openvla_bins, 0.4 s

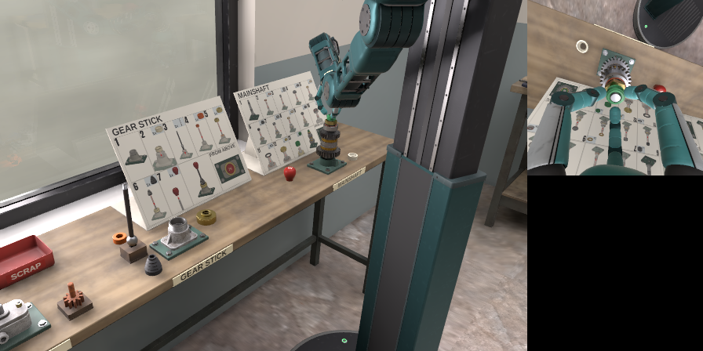R 235 -219 1584, -2 89 46, -82 25 -52, 32, tips 0 -24 151, 21 12 152, -21 12 152. Base. Camera 739, 2 -89 -46

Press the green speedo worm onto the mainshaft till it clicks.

130 118 84 128 128 128 88 128 124 129 132 131 129 124 130 128 128 128 128
